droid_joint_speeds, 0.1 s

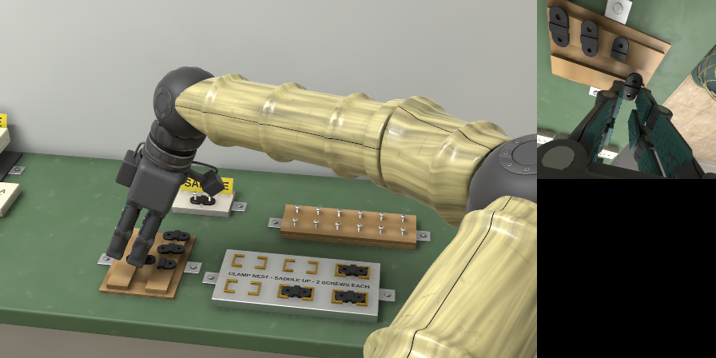R joints 106 17 72 90 -56 -62 -47, 724 169 866, -16 35 -92, -94 -34 3, 17. Torso joints 495. Camera -5 -358 1533, 77 34 -54, 41 -91 0

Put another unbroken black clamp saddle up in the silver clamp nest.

[-0.08, 0.26, 0.02, -0.19, 0.16, -0.28, -0.31, 0.90, -0.004]
